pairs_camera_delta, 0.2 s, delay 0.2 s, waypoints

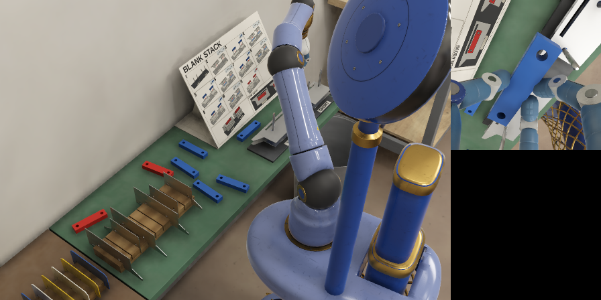R 225 -264 2003, -4 69 73, 81 45 -38, 20, tips 0 -25 147, 11 10 143, -10 10 143. Base. Camera 1379, -1 -72 -70

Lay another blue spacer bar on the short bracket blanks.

position x=+77 y=-25 z=+12 rotation rx=+1.7 ry=-0.6 rz=+2.5 grip=-14 thumb thumb_x=+0 thumb_y=+12 thumb_z=-4 index index_x=-3 index_y=-7 index_z=-3 middle middle_x=+4 middle_y=-7 middle_z=-3 | base forward=+0 left=+0 turn_left=+0.0
